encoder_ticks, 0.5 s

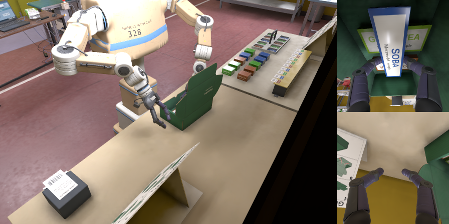R joints 83 50 -95 107 -50 -28 19, 506 -259 156, 56 18 -81, -43 90 -10, 42, tips 0 -30 146, 0 29 147. L joints 75 -1 -101 57 -56 3 -34, 422 -8 35, -1 -34 -94, 100 -3 0, 44, tips 0 30 146, 0 -31 147. Torso joints 606. Base. Camera 1033 -792 831, -53 55 -64, 72 69 -1
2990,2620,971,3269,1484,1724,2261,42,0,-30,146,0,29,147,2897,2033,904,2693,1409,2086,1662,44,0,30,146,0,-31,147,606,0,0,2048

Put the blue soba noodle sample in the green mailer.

2990,2620,971,3269,1484,1724,2261,42,0,-30,146,0,29,147,2896,2033,903,2692,1409,2085,1662,64,0,40,146,0,-40,147,606,0,0,2048
